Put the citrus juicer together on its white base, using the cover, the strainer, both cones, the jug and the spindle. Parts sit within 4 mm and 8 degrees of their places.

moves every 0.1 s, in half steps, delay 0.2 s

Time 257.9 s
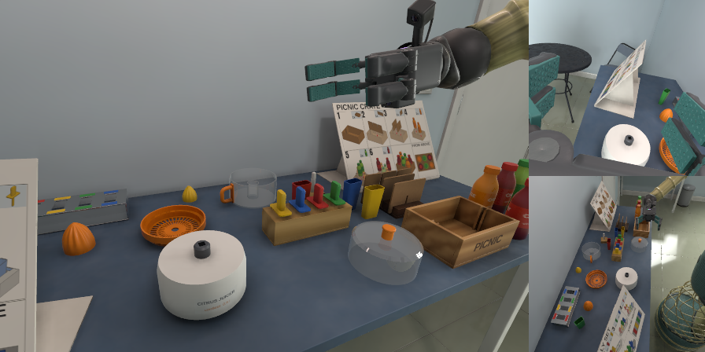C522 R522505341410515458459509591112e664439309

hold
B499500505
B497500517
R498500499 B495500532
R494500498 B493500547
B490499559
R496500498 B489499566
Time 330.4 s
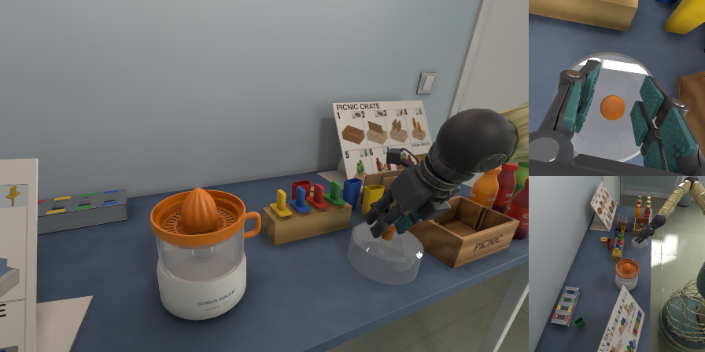C522 R564571369485586549596500528045e690500330

R499500499500500500475
hold
hold
R500492500
R499480499
R494468497500498500500
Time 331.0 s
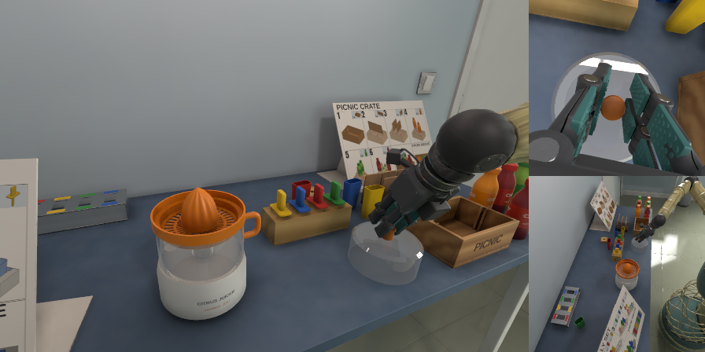C522 R564571369485586549596500528024e690500330

R487456496
R475444494500496500500
R463434491501494499500
R452428488501492499500
R441424485500490500500e459450518
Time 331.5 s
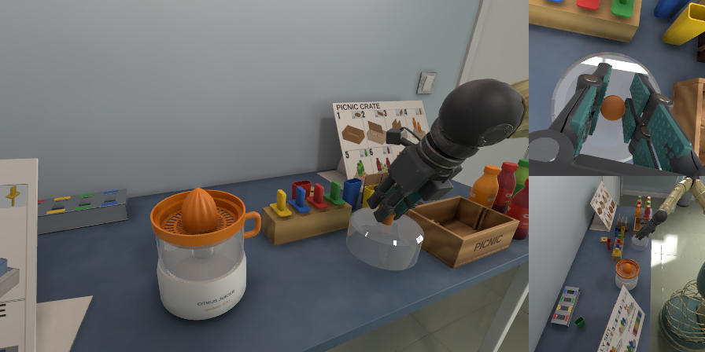C522 R560560368484586549595500531024e689496330

R431424484500488500500e449450522
R424428483500486500500
R420430481500484500500
R420430478500484500500
R420430478499484501500
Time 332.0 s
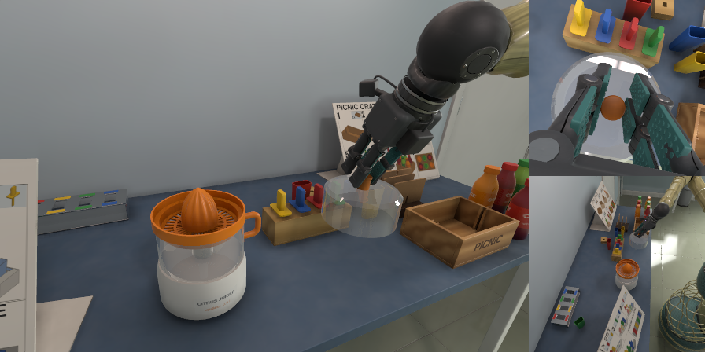C522 R543540364479586547591499541024e676482335

R418436480499484501500
R415442480500484500500e429456517
R411448478500484500500e425460518
R407456477500484500500e424464516
R404462477501482501500
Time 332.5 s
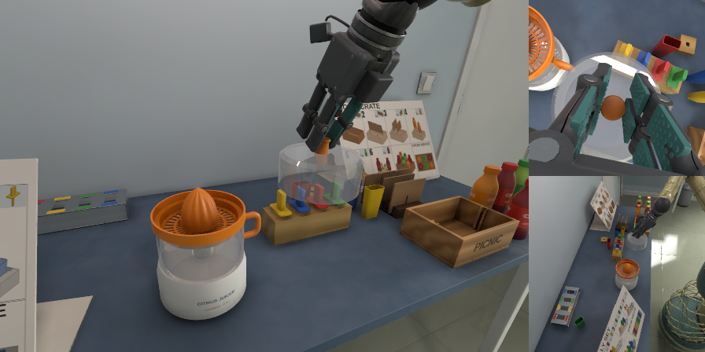C522 R520523358473586543584499554024e658467339

R403470475500482500500
R400474475500482500500
R401484474499480501500
R408492475500482503500
R422508481501486501500e431502515
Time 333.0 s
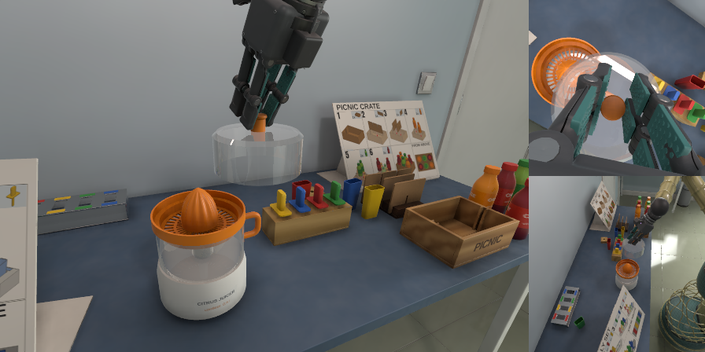C522 R494514351467587538574499567024e634457343

R434522484501488501500
R452536488500490500500
R469542491500492500500
R483544494
R493542499
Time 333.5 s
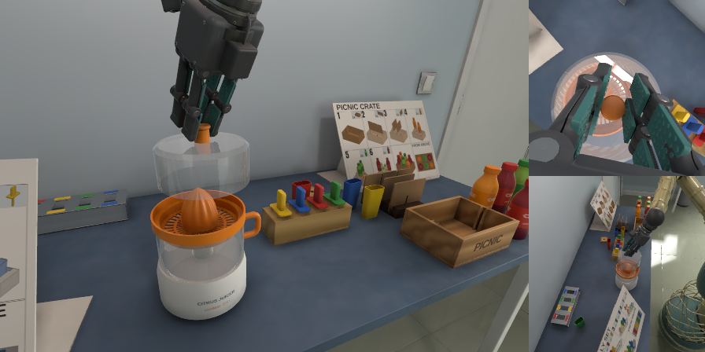C522 R476519346463587533566499576024e616457347

R497536500
R500524500
R501510499
R501502499
hold
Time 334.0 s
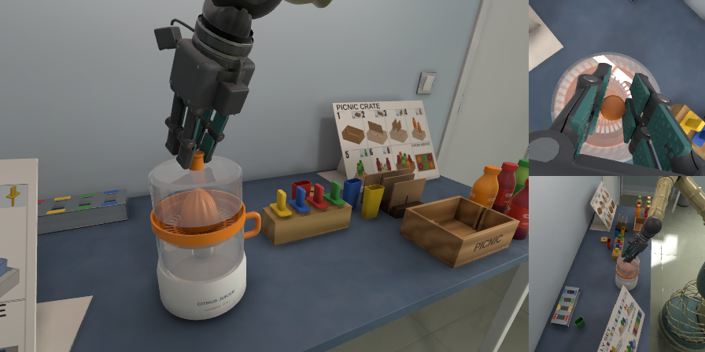C522 R474529346462587533565499576024e612460349

hold
R500500500
R497504500
R497506500
R500508500
R500510500
R500510500
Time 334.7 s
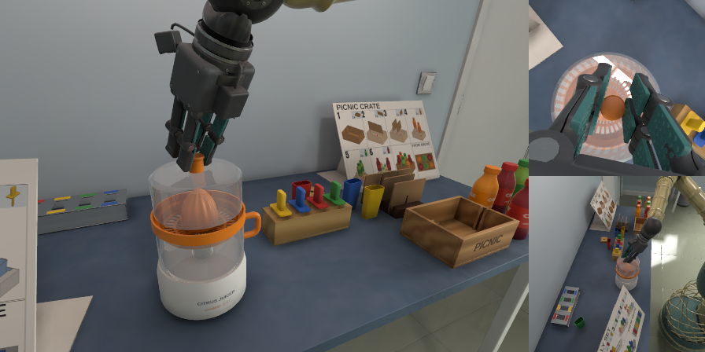C522 R474530346462587533565499576024e612461349

R499510499
R500510497
R501510499
R500510500
R500510500
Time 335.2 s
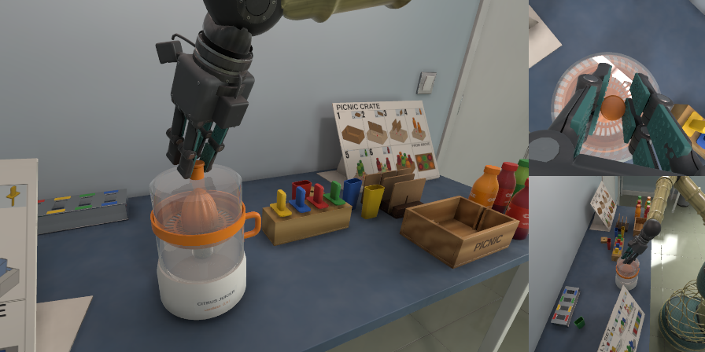C522 R474532346462587533565499576024e612462350

R499510499
R500510500
R500500500500500500500
hold
hold
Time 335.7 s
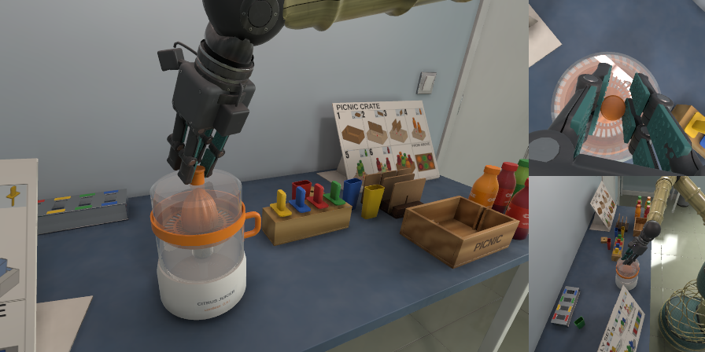C522 R474534346462586533565500576024e612463350

hold
hold
hold
R500498500500500500523
R500500500
hold
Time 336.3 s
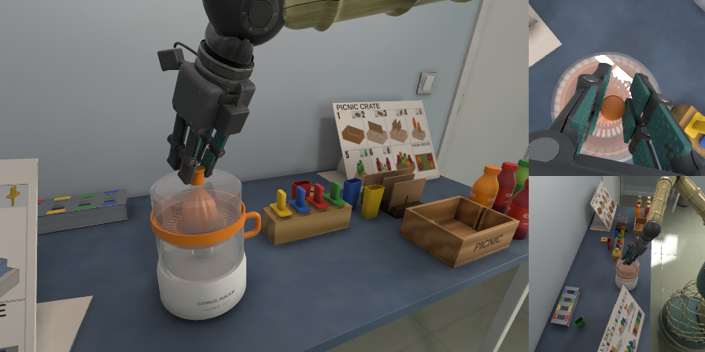C522 R474534346462586533565500576024e612462350

R499500499
hold
R500494500
R500486500500500500504
R503474497
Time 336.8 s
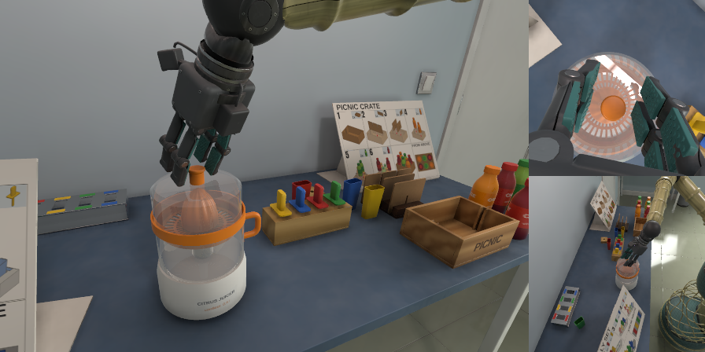C522 R474534346462586533565500576047e612462350

R507462493500500500515
R516448485
R524438476500500500518
R536434468
R544432462500500500523
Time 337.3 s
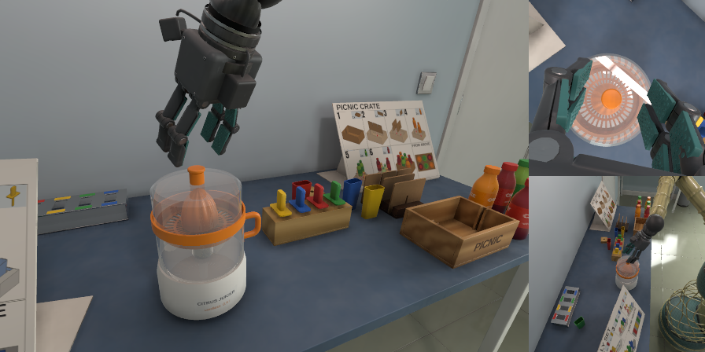C522 R476524344461586533565500576065e615459348

R550436456
R553442454500500497518e547480476
R546452458
R537462466499500499506
R526472478
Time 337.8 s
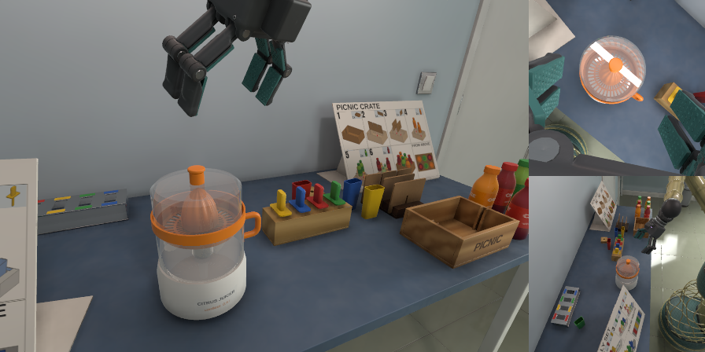C522 R489507333462586533565499576108e627452341

R517482483
R509490492
hold
hold
hold
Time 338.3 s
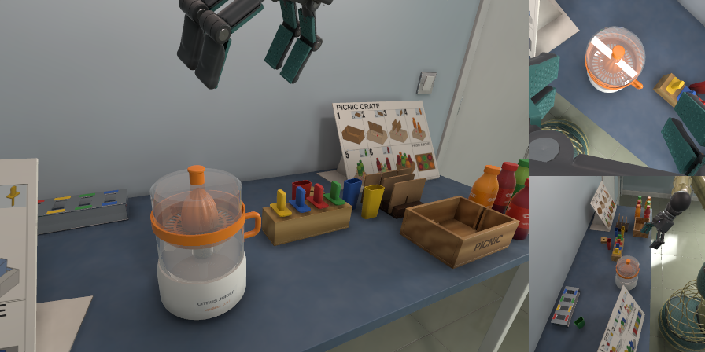C522 R495502328462586533565499576112e634449338

R499500499
hold
hold
hold
hold
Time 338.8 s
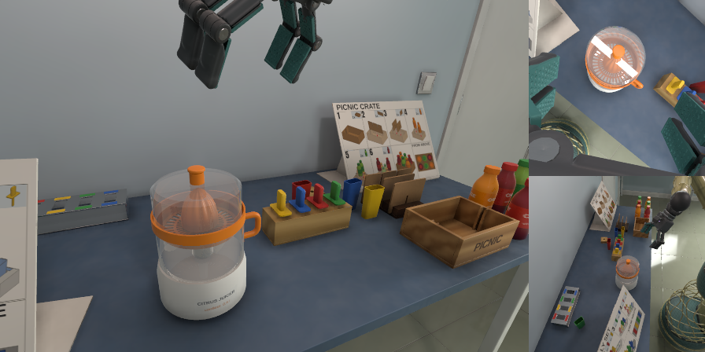C522 R495502328462586533565500576112e633449338

hold
hold
hold
hold
hold
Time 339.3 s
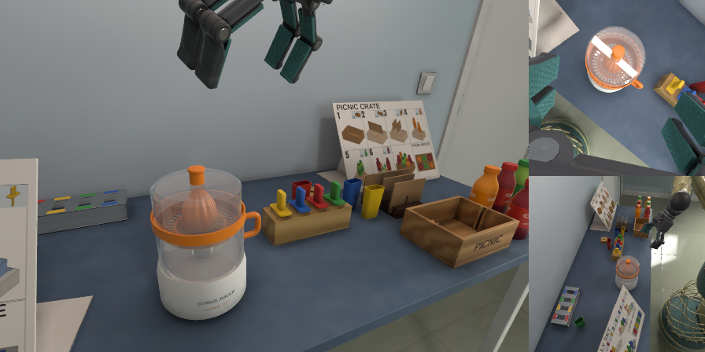C522 R495502328462586533565500576112e633449338

done
